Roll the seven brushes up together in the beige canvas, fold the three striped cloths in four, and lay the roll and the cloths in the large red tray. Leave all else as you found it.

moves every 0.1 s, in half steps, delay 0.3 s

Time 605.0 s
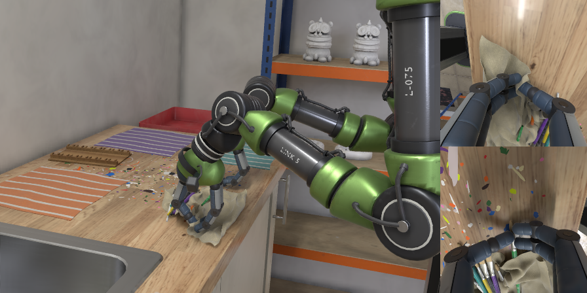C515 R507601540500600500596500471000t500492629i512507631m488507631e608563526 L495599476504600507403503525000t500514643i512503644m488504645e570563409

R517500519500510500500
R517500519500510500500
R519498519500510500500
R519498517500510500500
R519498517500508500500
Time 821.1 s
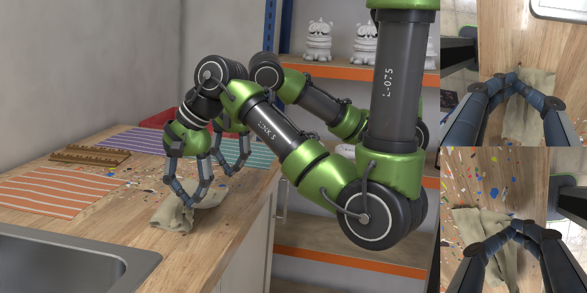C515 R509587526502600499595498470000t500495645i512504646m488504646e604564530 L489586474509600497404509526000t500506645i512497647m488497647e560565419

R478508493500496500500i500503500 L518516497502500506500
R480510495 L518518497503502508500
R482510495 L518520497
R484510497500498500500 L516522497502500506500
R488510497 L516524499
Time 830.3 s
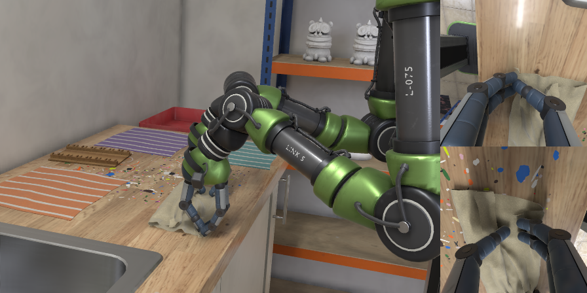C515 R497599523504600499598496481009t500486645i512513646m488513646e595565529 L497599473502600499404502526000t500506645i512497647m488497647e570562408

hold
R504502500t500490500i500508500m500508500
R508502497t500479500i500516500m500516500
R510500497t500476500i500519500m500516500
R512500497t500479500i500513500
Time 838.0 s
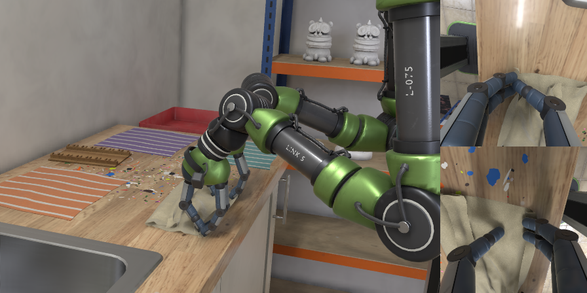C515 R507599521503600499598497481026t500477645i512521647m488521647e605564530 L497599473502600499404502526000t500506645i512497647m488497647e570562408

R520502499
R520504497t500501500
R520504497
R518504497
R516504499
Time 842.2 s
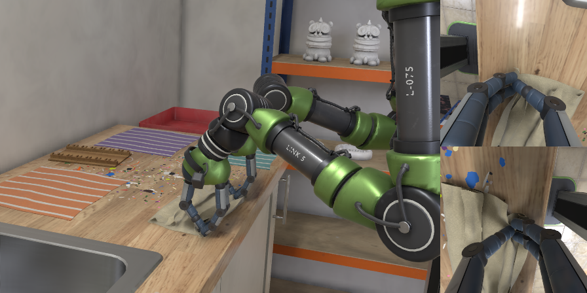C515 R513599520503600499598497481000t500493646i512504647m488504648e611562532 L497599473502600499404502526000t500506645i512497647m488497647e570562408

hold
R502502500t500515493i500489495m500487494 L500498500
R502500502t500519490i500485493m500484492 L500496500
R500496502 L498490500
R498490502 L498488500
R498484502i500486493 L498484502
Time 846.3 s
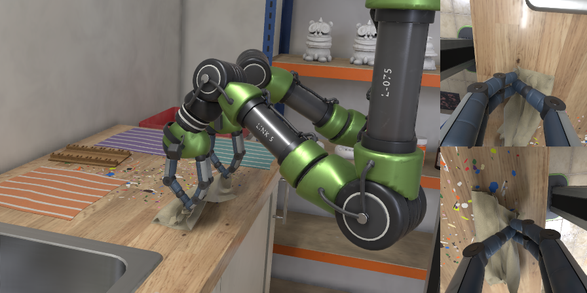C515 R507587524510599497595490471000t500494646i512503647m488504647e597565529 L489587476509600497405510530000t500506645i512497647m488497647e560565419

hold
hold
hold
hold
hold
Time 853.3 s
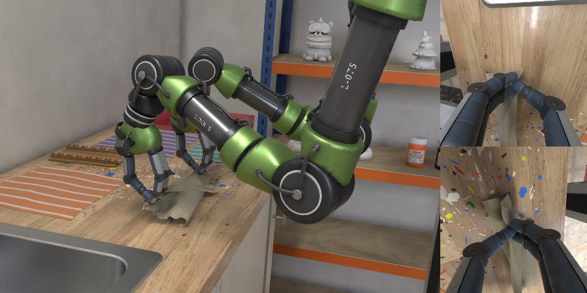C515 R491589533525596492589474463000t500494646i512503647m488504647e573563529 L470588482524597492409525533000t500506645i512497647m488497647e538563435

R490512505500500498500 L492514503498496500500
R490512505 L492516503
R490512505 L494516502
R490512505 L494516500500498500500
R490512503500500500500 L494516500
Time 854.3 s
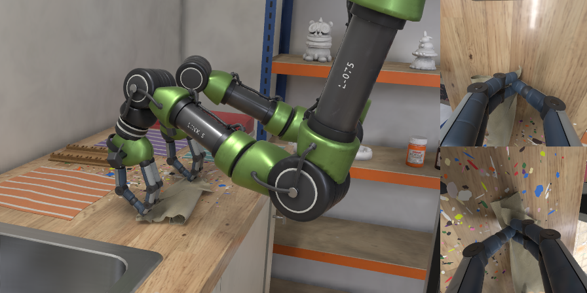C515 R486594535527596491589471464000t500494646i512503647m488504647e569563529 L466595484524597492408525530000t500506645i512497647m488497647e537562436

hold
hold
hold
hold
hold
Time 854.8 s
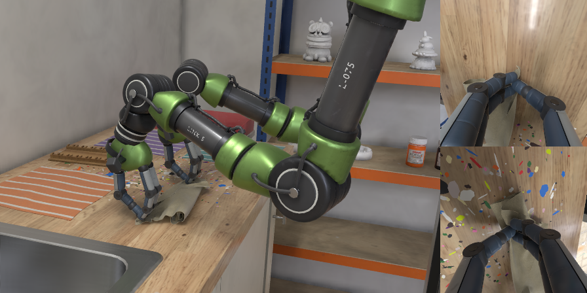C515 R485596535528595491589470464000t500494646i512503647m488504647e568562529 L465597484523597492408525530000t500506645i512497647m488497647e537562436

hold
hold
hold
hold
hold
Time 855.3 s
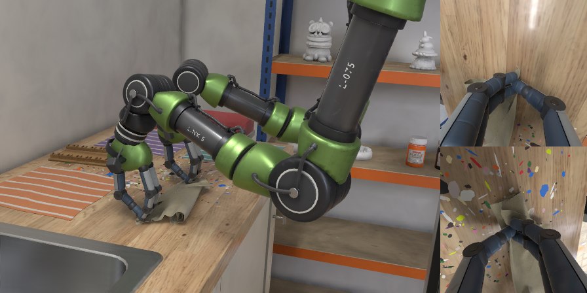C515 R485596535528596491589470464000t500494646i512503647m488504647e568562529 L465597484523597492408525530000t500506645i512497647m488497647e537562436

hold
hold
hold
hold
hold
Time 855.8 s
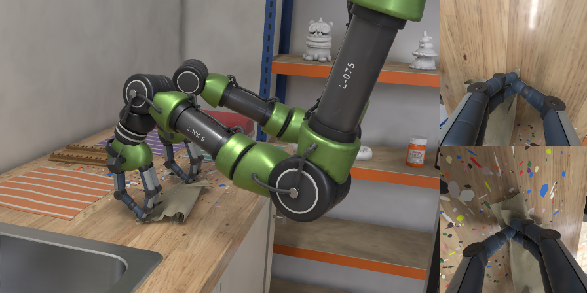C515 R485596535528596491589470464000t500494646i512503647m488504647e568562529 L465597484523597492408525530000t500506645i512497647m488497647e537562436

hold
hold
hold
hold
hold
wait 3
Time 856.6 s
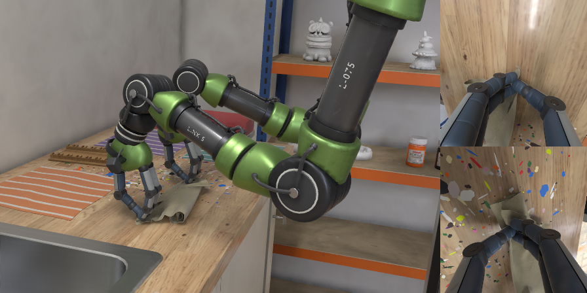C515 R485596535528596491589470464000t500494646i512503647m488504647e568562529 L465597484523597492408525530000t500506645i512497647m488497647e537562436

hold
hold
hold
hold
hold
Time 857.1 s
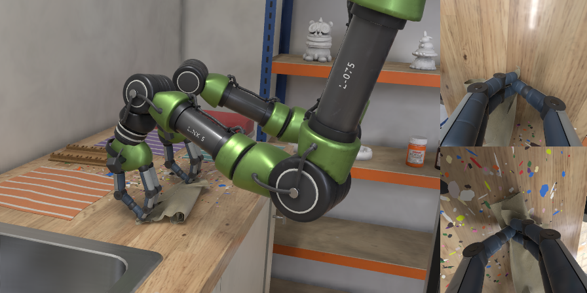C515 R485596535528596491589470464000t500494646i512503647m488504647e568562529 L465597484523597492408525530000t500506645i512497647m488497647e537562436

hold
Ri500487493m500485492
Rt500510494i500494496m500492495
Rt500497498i500506499m500505498
Rt500488500i500513500m500512499
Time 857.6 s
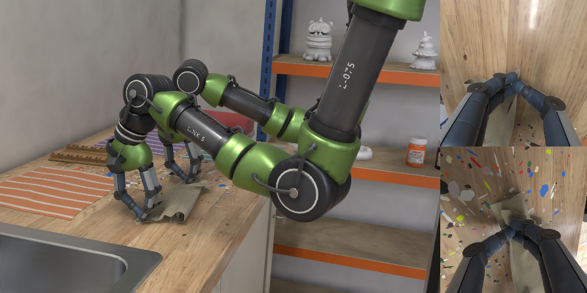C515 R485596535528596491589470464000t500494646i512503647m488504647e568562529 L465597484523597492408525530000t500506645i512497647m488497647e537562436

Rt500487501i500514501m500513500
Ri500511501m500511501
Ri500505500m500505500
Rt500499500i500501500m500501500
hold
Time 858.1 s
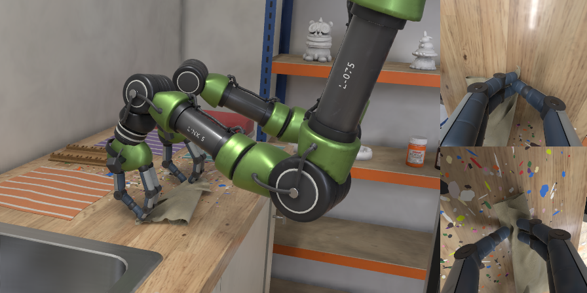C515 R485596535528596491589470464013t500484645i512515647m488514646e568562529 L465597484523597492408525530000t500506645i512497647m488497647e537562436

hold
hold
hold
R500494500500500502500
R500486500500500504500
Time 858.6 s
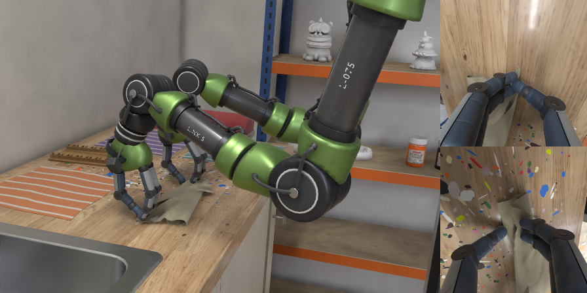C515 R485596535528596491589470464018t500482646i512517647m488517646e568562529 L465597484523597492408525530000t500506645i512497647m488497647e537562436

R500478500502500506500
R502474500503500508500
R504468498503500512500
R508464497505498516500
R516462495505498520500
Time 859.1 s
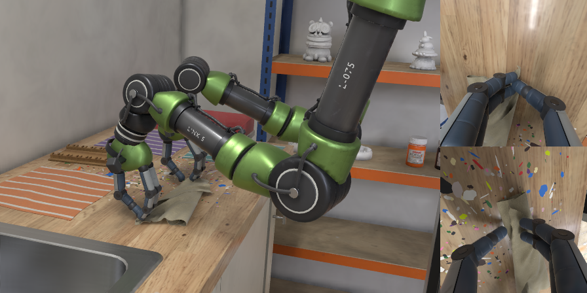C515 R485595535527596492589472464018t500482646i512517647m488517646e568562529 L465597484523597492408525530000t500506645i512497647m488497647e537562436

R523464490508496524500
R533474486508496526500
R539482483508496528500
R543490483508496528500
R543494483508496526500
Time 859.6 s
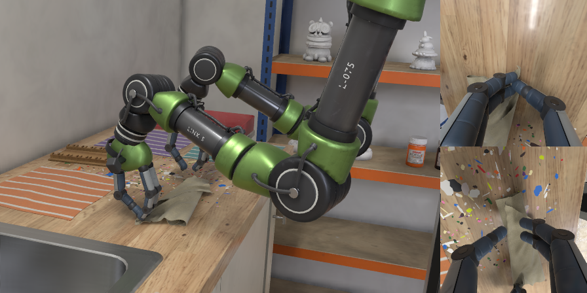C515 R487587535514599496592486464018t500482646i512517647m488517646e573564529 L465597484523597492408525530000t500506645i512497647m488497647e537562436

R539498483505498522500
R533500484505498516500
R527500486503498512500 L500500500
R521498491503498510500
hold
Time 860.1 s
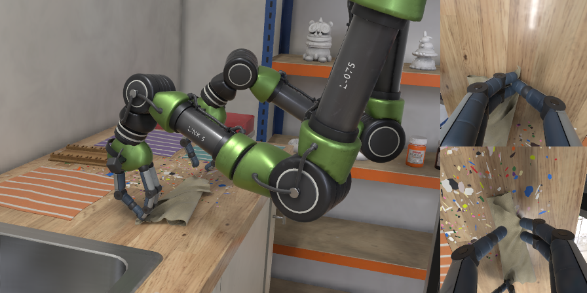C515 R494586531496600501594504466018t500482646i512517647m488517646e591565528 L465597484523597492408525530000t500506645i512497647m488497647e537562436

hold
R504500498
hold
hold
hold
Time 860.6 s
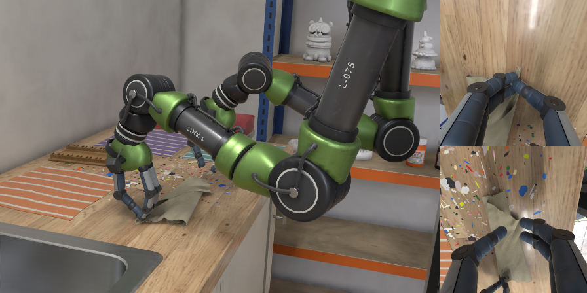C515 R497586530491600502594510467018t500482646i512517647m488517646e599564529 L465597484523597492408525530000t500506645i512497647m488497647e537562436

hold
hold
R502498500
hold
hold
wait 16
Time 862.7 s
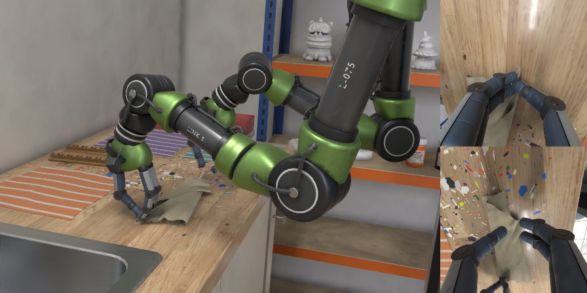C515 R497586530491600502594510467018t500482646i512517647m488517646e599564529 L465597484523597492408525530000t500506645i512497647m488497647e537562436

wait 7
R508500493502500506500t500498500i500503500m500503500
R513500487505500512500t500494500i500506500m500506500
R519502481507500518500
R520504477507500522500
R520506477508500526500
R517510479508500530500
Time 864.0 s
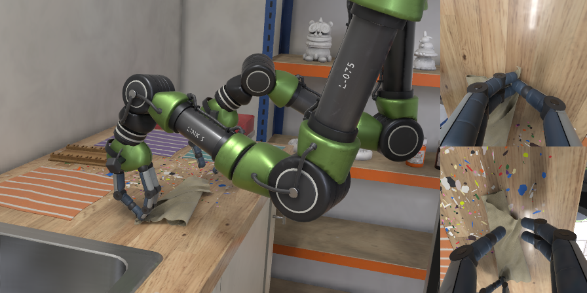C515 R498586529487599504594514468025t500478646i512520647m488520646e601564529 L465597484523597492408525530000t500506645i512497647m488497647e537562436

R513514483508500532500
R509516485508500530500
R507520489508500524500
R503524492505500518500
R502526494503498512500
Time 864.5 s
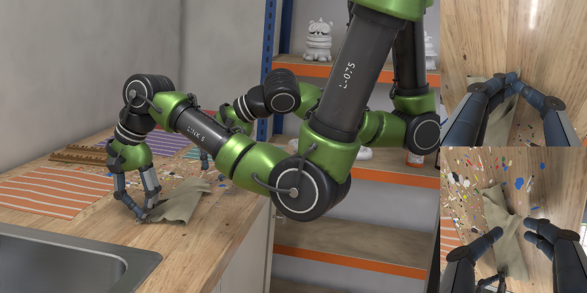C515 R501588525468594510589533469030t500476646i512523647m488523646e614561534 L465597484523597492408525530000t500506645i512497647m488497647e537562436

R502528496503498510500
R500528498503500510500
R498526500505500510500
R490516503503500508500
R484508505
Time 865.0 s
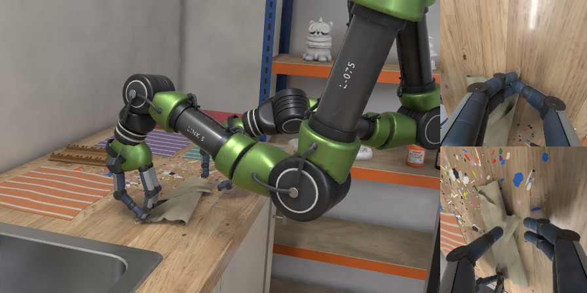C515 R501592524459590513585543470030t500476646i512523647m488523646e621559539 L465597484523597492408525530000t500506645i512497647m488497647e537562436

R476502506
R474500508
R474498508
R478496507
R488490505
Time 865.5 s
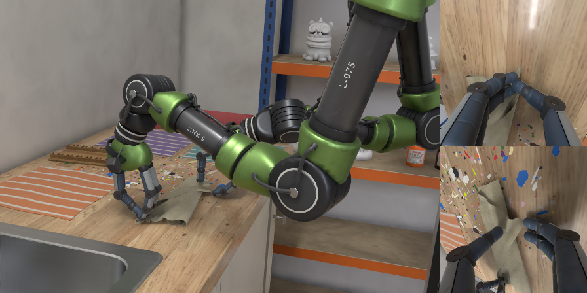C515 R498596525455588514583547471030t500476646i512523647m488523646e620559538 L465597484523597492408525530000t500506645i512497647m488497647e537562436

R496486500
R502484498
R504486498
R504490498
hold
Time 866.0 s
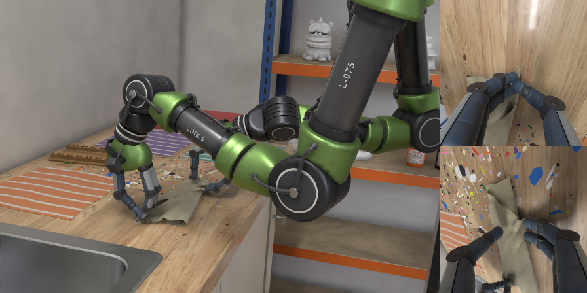C515 R494594526455588514583547471030t500476646i512523647m488523646e617560536 L465597484523597492408525530000t500506645i512497647m488497647e537562436

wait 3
R500498500
R496496502
R490494503
R486494505
R484494507
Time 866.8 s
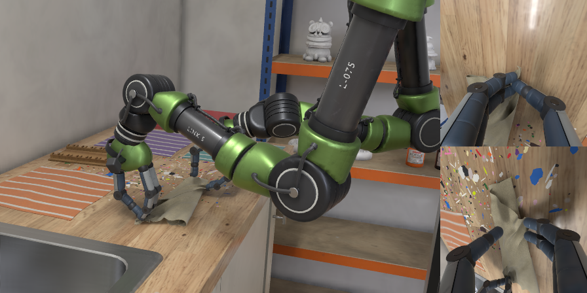C515 R495593526455588514583547471030t500476646i512523647m488523646e617560536 L465597484523597492408525530000t500506645i512497647m488497647e537562436

R484494507
R484496507
R484496507500500498500
R483496509500500496500
R482496507
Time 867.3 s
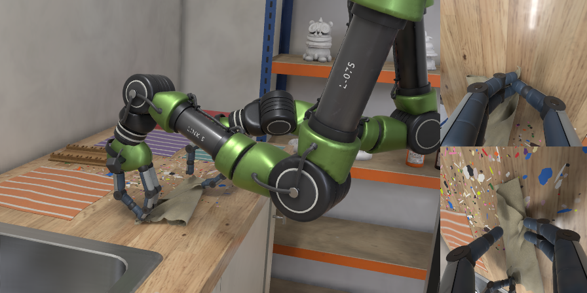C515 R492592527455588514583547471030t500476646i512523647m488523646e615561534 L465597484523597492408525530000t500506645i512497647m488497647e537562436

R482496507498500496500
R484498507498500494500
R485498509
R483498509500500494500
R483500509498500494500
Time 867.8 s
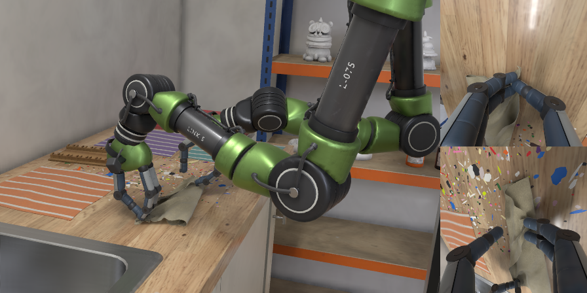C515 R488592529456589513584546471030t500476646i512523647m488523646e611562532 L465597484523597492408525530000t500506645i512497647m488497647e537562436

R482498507498500494500
R484498507498500494500
R484500507500500494500
R485500509500500494500
R483500509498500494500
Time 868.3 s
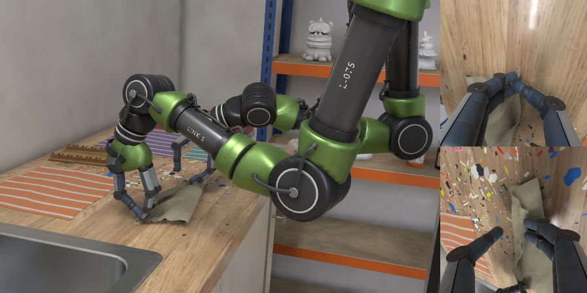C515 R484592531460591512586541470030t500476646i512523647m488523646e606564530 L465597484523597492408525530000t500506645i512497647m488497647e537562436

R483500509498500494500
R483500509498500494500
R486502507500500494500
R490500505500500496500
R494500502
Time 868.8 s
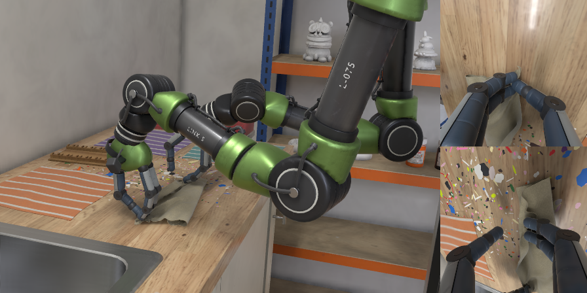C515 R481592532464593511588537470030t500476646i512523647m488523646e600564529 L465597484523597492408525530000t500506645i512497647m488497647e537562436

hold
hold
hold
hold
hold
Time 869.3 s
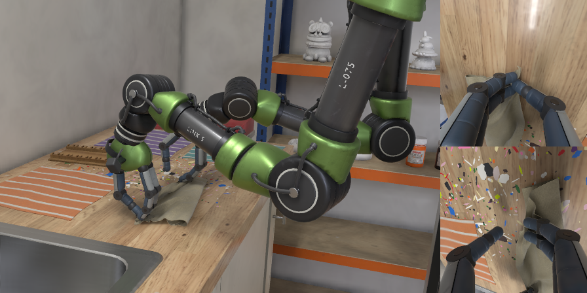C515 R478592534467594510589534469030t500476646i512523647m488523646e597565529 L465597484523597492408525530000t500506645i512497647m488497647e537562436

R498500502498500496500 L502498502
R494500502497502492500 L502498504500500502500
R490502505495502488500 L502498506500500504500
R488504505495502486500 L502500506502500506500
R488506507495502486500 L502500506
R488506507495502488500 L502500506502500504500
R489506509497502488500 L502500506500500504500
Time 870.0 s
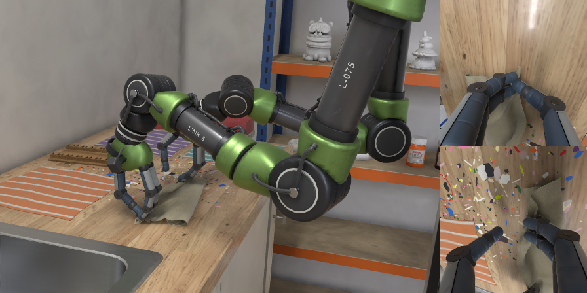C515 R477593534470595509590531468030t500476646i512523647m488523646e594565528 L465597484523597492407524530000t500506645i512497647m488497647e537562436

R489508509497500488500 L502500506500500504500
R488508507497500490500 L502500506502500504500
R488510507497500490500 L502500506502500506500
R488510507497500492500 L502500506
R491510509497500492500 L500498506502500506500
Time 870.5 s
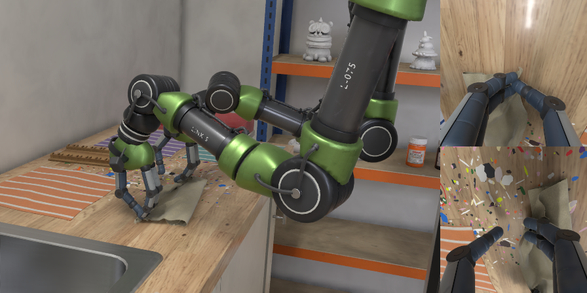C515 R475594536479598506592521466030t500476646i512523647m488523646e586565528 L465597486520598493407521530000t500506645i512497647m488497647e538563436

R491510509498500494500 L500498506
R490508507498500494500 L500500506502500506500
R489506509498500494500
R489504509 L500500504
R489502511
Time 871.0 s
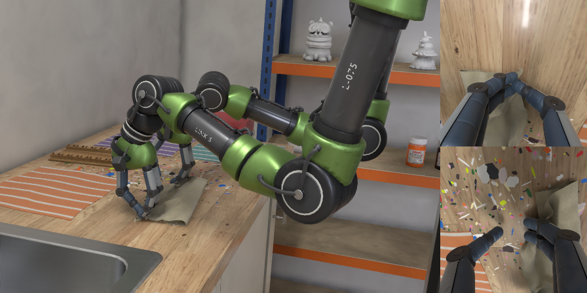C515 R472597537485599505593515466030t500476646i512523647m488523646e581565528 L465598487516599495406517530000t500506645i512497647m488497647e540563435

R489500511
R489500511 L502498502
R489500509 L502498502
R489500509
R491498509 L500498500
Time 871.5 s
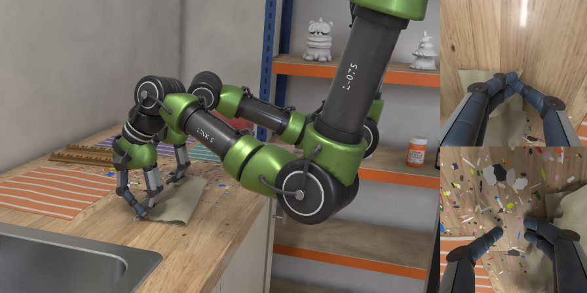C515 R470598539488599503593512466030t500476646i512523647m488523646e577564529 L465598488514599495406515530000t500506645i512497647m488497647e540563435

hold
R498498502
hold
hold
hold
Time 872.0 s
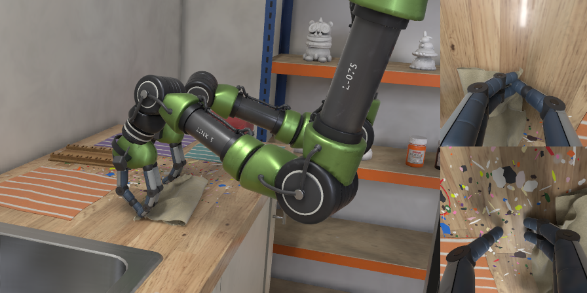C515 R467598541488599503593512466030t500476646i512523647m488523646e575564529 L465598488514599495406515530000t500506645i512497647m488497647e540563435

L502500500
hold
hold
hold
hold
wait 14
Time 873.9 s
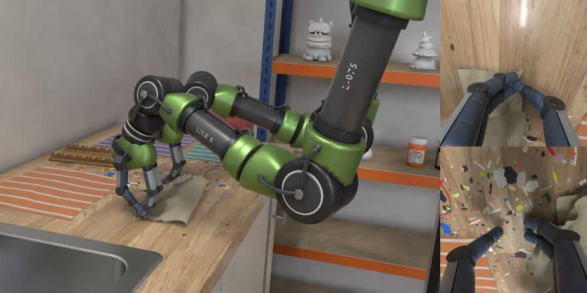C515 R467598541488599503593512466030t500476646i512523647m488523646e574564529 L465598488514599495406515530000t500506645i512497647m488497647e540563435

hold
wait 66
R502494500500500498500t500494500i500506500m500506500 L502494500t500486493i500512494m500512494
R502490500t500486500i500514500m500514500 L502492500500500502500t500501498i500497498m500497498
R502484500t500482500i500518500m500518500 L500486500t500519501i500475501m500474501
R504478500500500498500 L500482498t500532502i500468501m500468501
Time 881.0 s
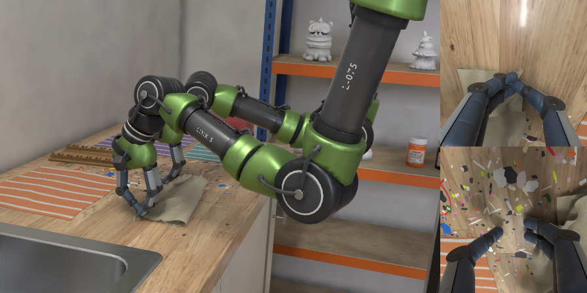C515 R467598541488599503593512466030t500476646i512523647m488523646e574564529 L465598488514599495406515530000t500506645i512497647m488497647e540563435

R504470502 L502476498500498504500t500530502i500465500m500471501
R508464503498500496500 L504470496502498506500t500523500m500478499
R518462503498498494500 L508466493502496506500
R530464502497498492500m500501500 L513466491502494506500m500493499
R542468501497498492500 L523468486501492508500
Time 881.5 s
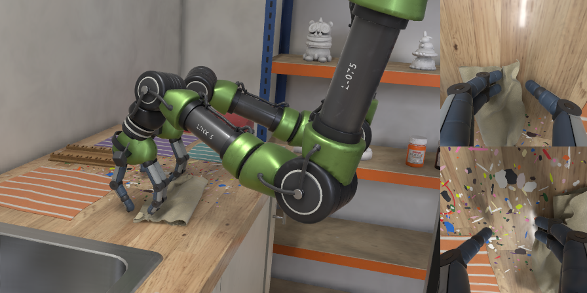C515 R467595542490599503593511466066t500458646i512540647m488540646e573564529 L464595488513599496406514530044t500531647i512470648m488470648e540563435

R552476501497496492500 L531474484501492508500
R560484498497496490500 L539482481501492508500
R562492498497496490500 L541488481503492508500
R558496498497498492500 L543494483502494506500
R554500496497498492500 L541498483500496506500
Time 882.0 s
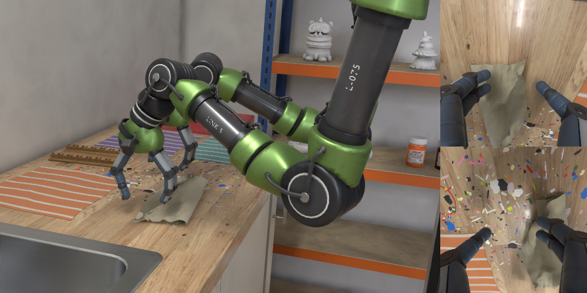C515 R473588542494600501594506467067t500457646i512541647m488542646e574564529 L467589486508600497404509526068t500543646i512458646m488458646e543563433

R546500497 L537498485500496504500
R540500497500498494500 L533500488500496504500
R532498498 L529498490
R526498496500500496500 L524500492500498502500
R518500497 L516498493
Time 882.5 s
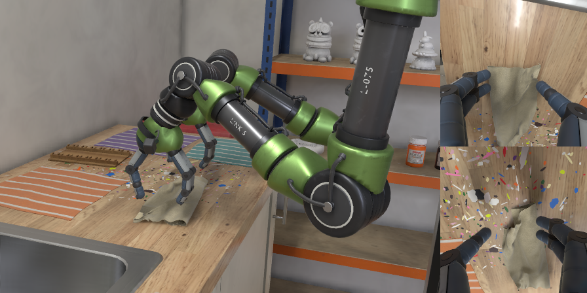C515 R485587542500600500595500469068t500457646i512541647m488542646e582565529 L475587483504600499403504522068t500543646i512458646m488458646e550565428

hold
hold
R502498500 L502500500
hold
hold
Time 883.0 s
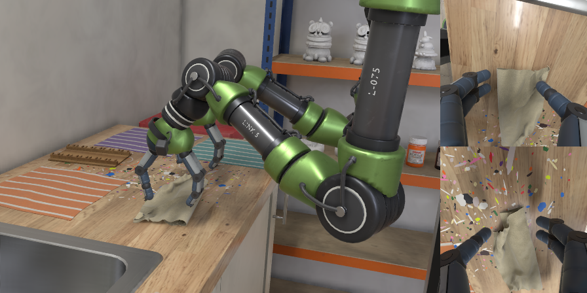C515 R490587541502600499595498469068t500457646i512541647m488542646e585565529 L479587482502600499402502521068t500543646i512458646m488458646e554565425

R504506500 L504508500
R504516502 L506516502
R504526502 L506526502
R504532502 L506530502
R504534502 L504534500
R504534502 L504534500
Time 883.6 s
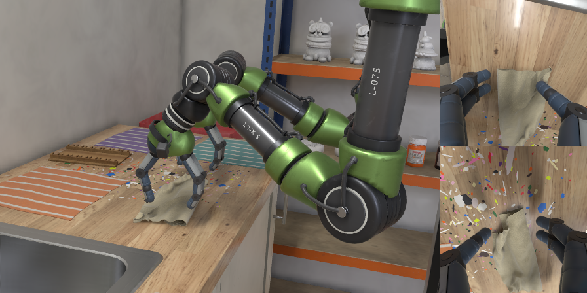C515 R490589542502600499595498469068t500457646i512541647m488542646e585565529 L480589482502600499402502521068t500543646i512458646m488458646e554565424

R502530500 L502530498
R502526500 L502524500502500502500
R502518500 L500518498
R502514500 L502512500
L502506500
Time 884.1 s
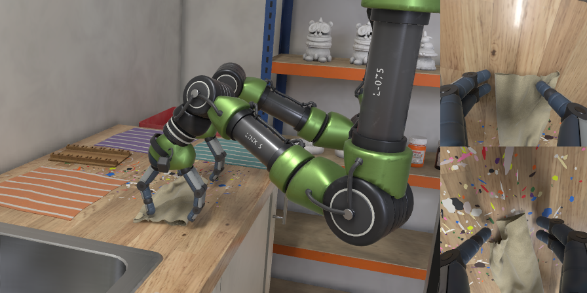C515 R490595542502600499595498469068t500457646i512541647m488542646e588565528 L480595482502600499402503521068t500543646i512458646m488458646e556565423

hold
hold
L502500498
hold
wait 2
R502502498500500502500 L502502500500500502500
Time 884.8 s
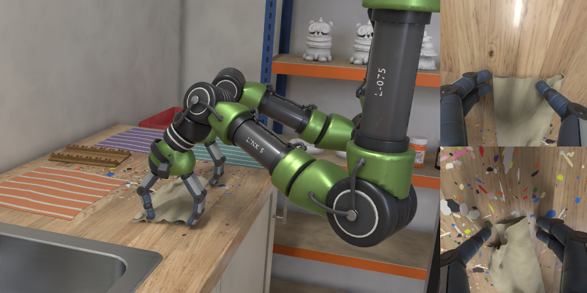C515 R490598542502600499595498469068t500457646i512541647m488542646e589565528 L480598482502600499402502521068t500543646i512458646m488458646e557565422

R502504498500500504500 L502504500502500506500
hold
hold
hold
hold
Rt500508500i500492500m500492500 Lt500492500i500509500m500508500
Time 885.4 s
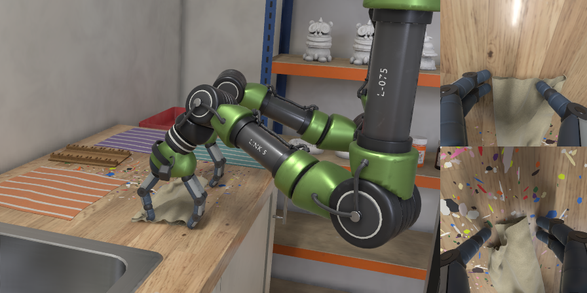C515 R490599542501600499595499469068t500457646i512541647m488542646e590565528 L480599482500600500402499521068t500543646i512458646m488458646e558565421

Rt500512500i500488500m500488500 Lt500488500i500512500m500512500
Rt500512500i500488500m500488500 Lt500488500i500512500m500512500
Rt500512500i500488500m500488500 Lt500488500i500512500m500512500
Rt500503500i500498500m500498500 Lt500498499i500501500m500501500
Rt500506498i500495499m500496499 Lt500494498i500504499m500504499
Rt500506498i500495499m500495499 Lt500494498i500504499m500505499
